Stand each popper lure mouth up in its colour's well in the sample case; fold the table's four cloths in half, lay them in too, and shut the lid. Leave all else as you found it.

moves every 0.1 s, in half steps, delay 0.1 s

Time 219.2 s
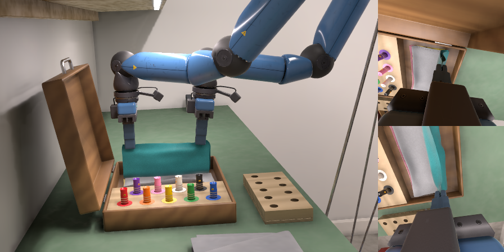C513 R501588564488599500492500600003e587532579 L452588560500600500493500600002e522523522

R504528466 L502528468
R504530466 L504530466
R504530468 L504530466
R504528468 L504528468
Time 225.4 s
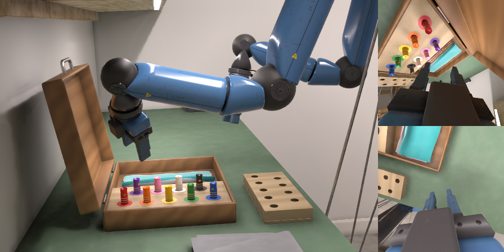C513 R526578597478596483443501582029e614542590 L463573508502578562433455559055e539537488

R517494571498472504500 L503488448524478491503
R519494571498472504500 L503486448525478489500
R519494569498474506500 L502484450525478489500
R519496565498476504500 L498480454525478489500
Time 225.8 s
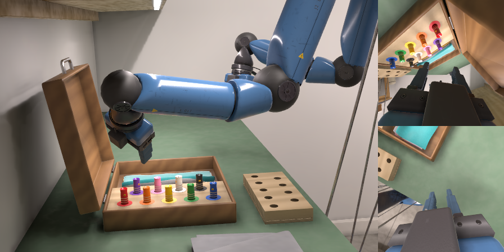C513 R530576613478595476427501569029e613542595 L463570497496565576421451538058e540536482

R515496557498478504500 L494478458523480489500
R510496541498484502500 L488474465523480487500
R507496524500490500500 L481472473523480485503
R503498512 L477468475523480483500
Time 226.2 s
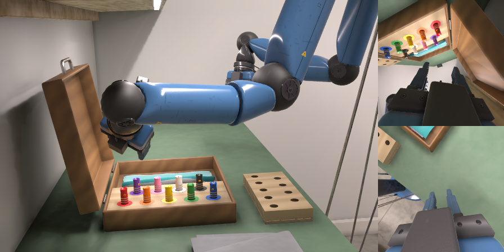C513 R533576622480594472419500559029e611541598 L460565489489552585412455516058e538534476

L477468475521480483504
L477468475521480483500
L477468477523480483500
L477466477523480485500
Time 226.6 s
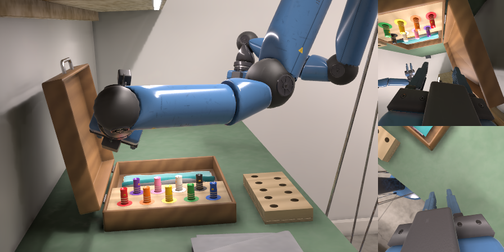C513 R533576623480594473419500559029e611541599 L455558484482539590406467495062e534532472

L477468475523478485500
L477468475523478485500
L477468475523480483500
L477470473523480483503
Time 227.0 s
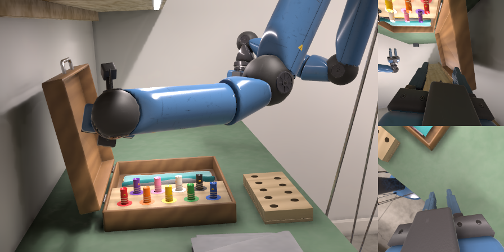C513 R533576623480594473419500559029e611541598 L450551478471526592405481476062e533530468

L475468475521480485500
L471466481521480485500
L469466488521480485500
L464466500519482487500
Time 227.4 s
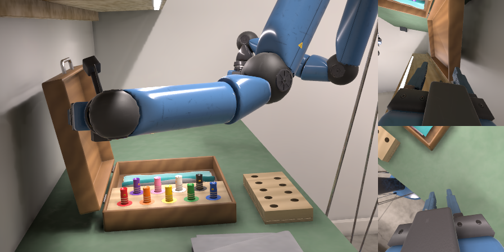C513 R533576622480594473419500559029e611541598 L443544474460516590409498460065e532529467

L460464508517482487500
L459466512517482489500
L463470512514484491500
L474478509510490492500
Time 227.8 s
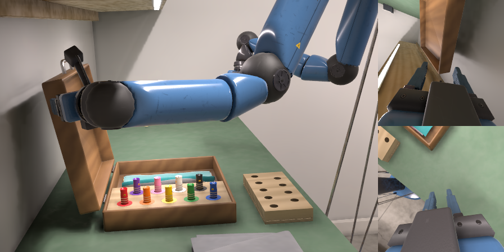C513 R533576623480594473419500559029e611541598 L435536476450509586415512449065e532529469

L484486503506494496500
L492492500502496498500
L498498500
hold
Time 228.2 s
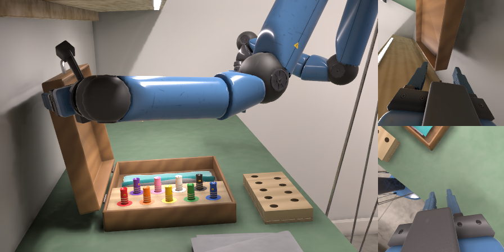C513 R533576622480594473419500559029e611541598 L432534477447508585417515447065e531529469

hold
L498500504
L496500508
L489500515
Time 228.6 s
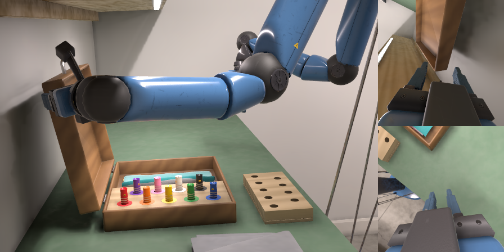C513 R533576623480594473419500559029e611541598 L432535478448508585417515447065e531529470

L485500521
L483502525
L481502527500500498500
L479502529
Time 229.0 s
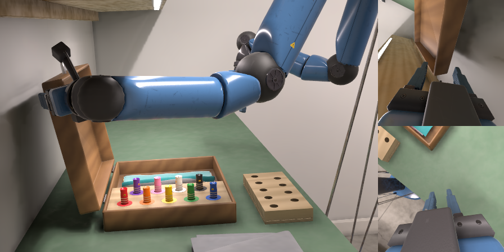C513 R533576623480594473419500559029e611541598 L428535483448509585417516447065e529529471

L481500529
L481500527
L483502521
L489502515
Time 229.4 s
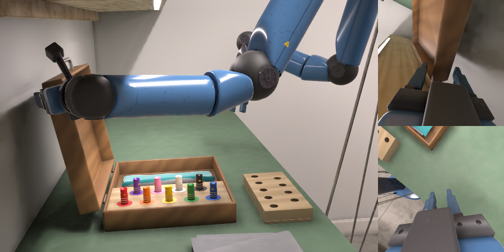C513 R533576623480594473419500559029e611541598 L424536489448509585417516447065e527528473

L494500510
hold
hold
hold
L506498500500500502497
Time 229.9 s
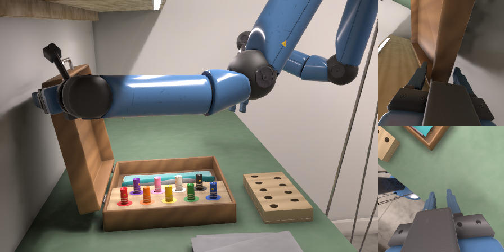C513 R533576623480594473419500559029e611541598 L423536490448509585417516447065e526528474

L512496501500502504495
L520494503500504508500
L528492503500504510500
L534492504497504512495
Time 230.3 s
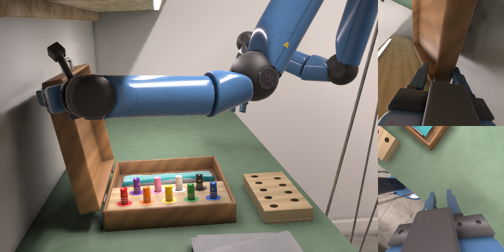C513 R533576622480594473419500559029e611541598 L426535490449507586415512448061e529530475

L538490504497506516500
L542492504497508518500
L544492504497508518500
L544494504497508518500
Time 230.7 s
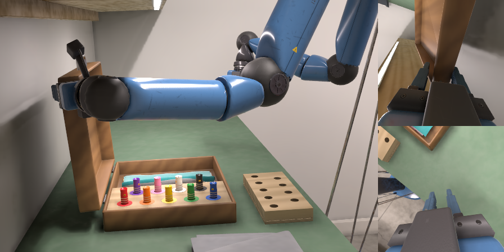C513 R533576622480594473419500559029e611541598 L434533491452503588412501452056e535533476

L544496502495508518500
L546500502493508518500
L546500504491510518500
L544502504489510515500
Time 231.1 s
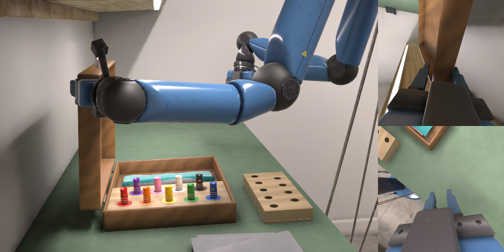C513 R533576623480594473419500559029e611541599 L444533491457500590411487457056e540536477

L544504502487510515500
L544506502487510515500
L544506504489510515500
L544510504489508515500
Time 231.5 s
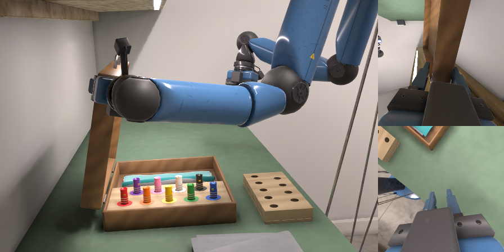C513 R533576623480594473419500559029e611541599 L454534492463504593410473466056e545538478

L544510502487508517500
L544512502485506517500
L544514502485504517500
L546516502485504517500
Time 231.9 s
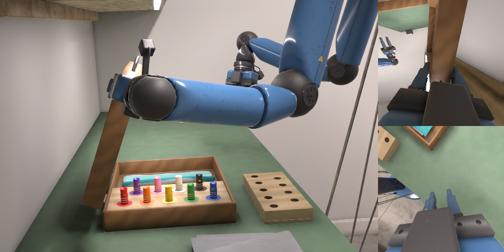C513 R533576623480594473419500559029e611541599 L464537492467509594413458473056e551540481

L544518502483504517500
L544520502483504515500
L542522502485502515500
L540522502485502515500
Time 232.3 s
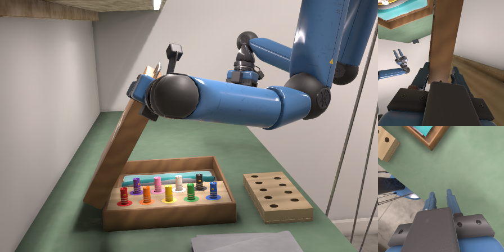C513 R533576623480594473419500559029e611541599 L474541493467516593419444481056e558542484

L540524500485502515500
L538524500485502515500
L534524502487500515500
L528520501491500514500
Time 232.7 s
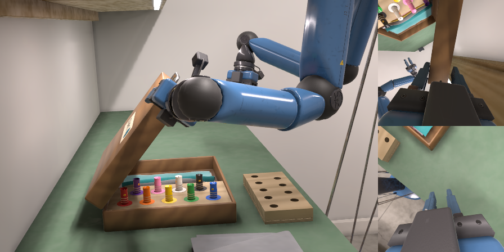C513 R533576623480594473419500559029e611541599 L482546493466522591427433489056e565543489

L520514501494500510500
L510508500
hold
hold
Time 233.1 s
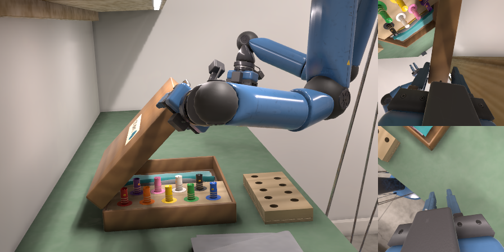C513 R533576623480594473419500559029e611541598 L486549493464524590431428491056e568543491

L500500500
L502500500
L508506500498500504500
L516514501496500508500
L524522501493500512500
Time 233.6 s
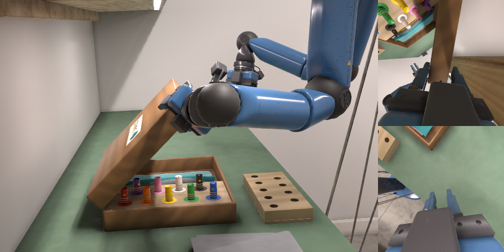C513 R533576622480594473419500559029e611541598 L488551493464524590433426492056e569544492

L528526501489500515500
L530530503489498515500
L530534503489498515500
L530536503489498515500
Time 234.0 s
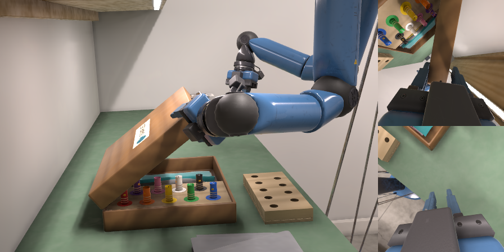C513 R533576622480594473419500559029e611541598 L494558493460526588442418498056e575544497

L528538503491498516500
L526538503493498518500
L526538503493500518500
L524538503493500518500
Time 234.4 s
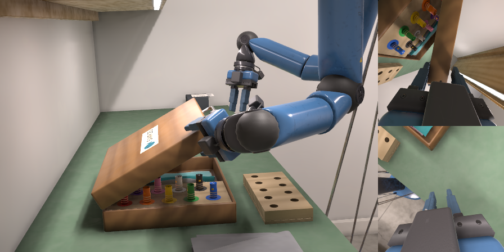C513 R533576623480594473419500559029e611541598 L500566493455526586454411502056e579543502

L522538501495500518500
L520538501495500516500
L516538501495500516500
L514536501495500514500
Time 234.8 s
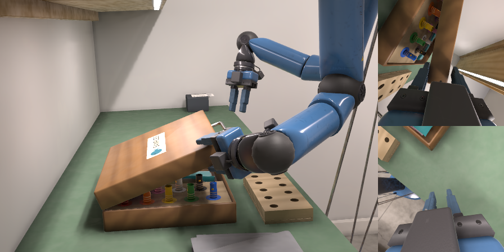C513 R533576623480594473419500559029e611541599 L504574494452523585465407505056e581543505

L514534501495500514500
L512532501495500512500
L510528500496502510500
L508526500498502510500
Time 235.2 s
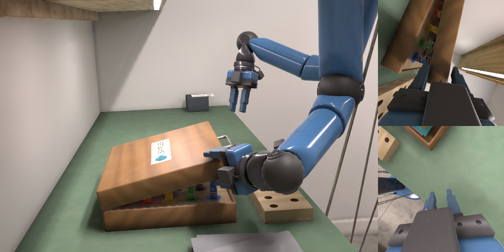C513 R533576623480594473419500559029e611541599 L507582494450520584475404508056e580543506

L508524500498500510500
L506522500498500510500
L504518500498500508500
L504516500498500506500
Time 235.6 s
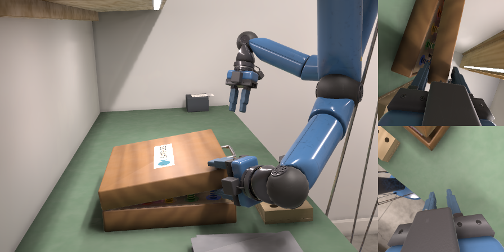C513 R533576622480594473419500559029e611541598 L508588494449518584483402510056e579543504

L504516500498500506500
L504512500
L502508500500500504500
L502504500
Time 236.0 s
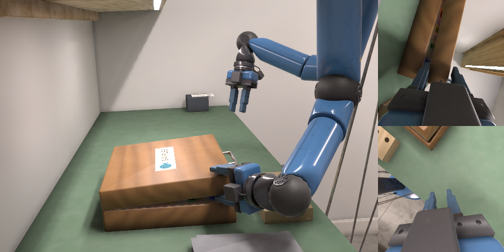C513 R533576623480594473419500559029e611541598 L509591494448516584487401511056e578543503

L502502500
hold
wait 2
L500500498
R500500500500500500506 L500500494
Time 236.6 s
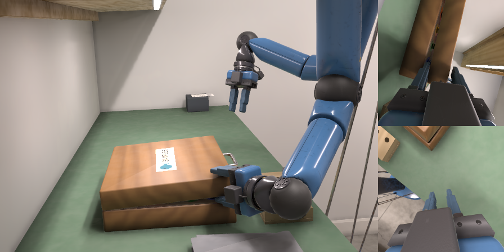C513 R533576623480594473419500559029e611541598 L509591494448516584488401511056e578543503

L502498492
R500498500500500502510 L502498490500500502500
R502498500 L500500490
R502500500500500500505 L500500490
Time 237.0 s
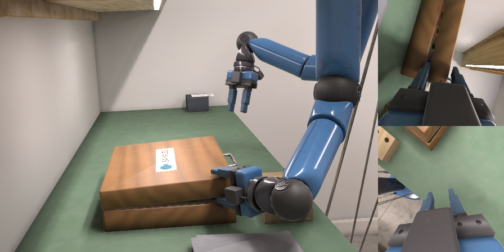C513 R533576623480594473419500559039e611541598 L509591492448516584489401511056e577543502

L500500490
R500500500500500500505 L502500492
L502500490
R500498500500500500504 L500500490
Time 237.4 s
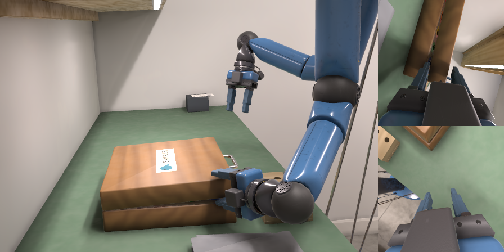C513 R533576623480594473419500559049e611541598 L509592491448516584488401511056e576543501

L500498490
R500498498500500500505 L501498488
L499498484
R502500500500500500504 L497498484
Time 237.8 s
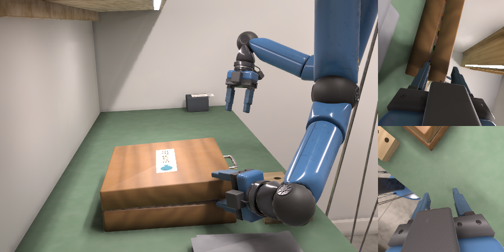C513 R533575623480594473419500559058e611541598 L509592488448516584489401511056e575544499

L495496482
R500500500500500500505 L493496482500500498503
L493496486
R500500500500500500504 L494494492500500500507
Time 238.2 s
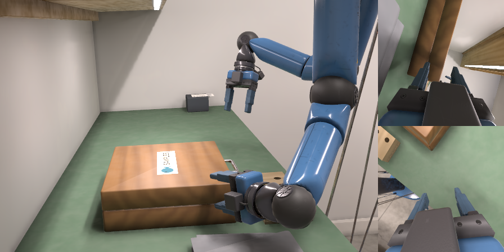C513 R533576622480594473419500559067e611541598 L508591484448516584488401511056e573544496

L490490490
R500500500500500500505 L485484485498500500507
L481478481494498496500
R500498500500500500505 L477476481490498494508
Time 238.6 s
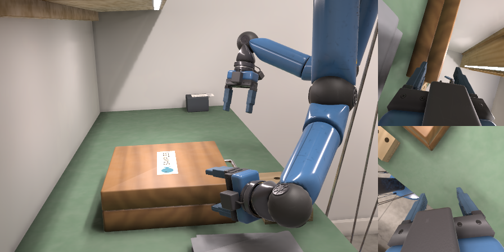C513 R533576623480594473419500559076e611541598 L505588481448517584487402512070e573544494

L473472481482496491500
R500500500500500500504 L471466481479494487508
L471464483477494487500
R500500500500500500505 L471464483477494487506
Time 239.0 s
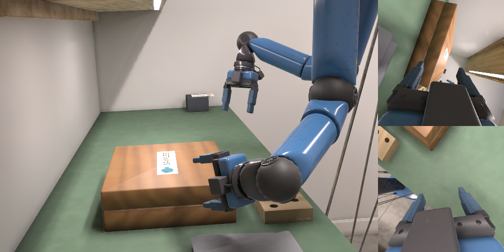C513 R533576622480594473419500559085e611541598 L499582477447533578479406525086e573544496

L473466483481494489500
R500498500500500500504 L477470483482494491500
L483478487486496493500
L488486493492498496500
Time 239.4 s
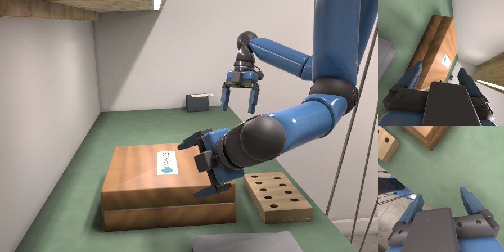C513 R533576623480594473419500559094e611541598 L493575474447549570470413538092e573544496

L494494498496498498500
hold
hold
hold
